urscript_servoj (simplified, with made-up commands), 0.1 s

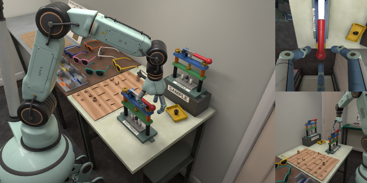R joints 39 9 98 8 66 -13, 348 -271 211, 0 2 -100, 87 -49 -1, 63, tips 0 -39 146, 34 19 147, -34 19 146. Torso joints 192. Base. Camera -127 -754 813, 50 61 -61, 78 -63 0
servoj([0.6870, 0.1492, 1.7189, 0.1467, 1.1463, -0.2253])
rq_move(143)
set_thumb([0.000, -0.039, 0.146])
set_index([0.034, 0.019, 0.147])
set_middle([-0.034, 0.019, 0.146])
set_torso([0.192])
set_base([0.000, 0.000, 0.0000])

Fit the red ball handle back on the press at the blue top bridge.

servoj([0.6861, 0.1290, 1.7016, 0.1390, 1.1718, -0.2165])
rq_move(142)
set_thumb([0.000, -0.040, 0.146])
set_index([0.035, 0.019, 0.147])
set_middle([-0.034, 0.019, 0.147])
set_base([0.000, 0.000, 0.0001])
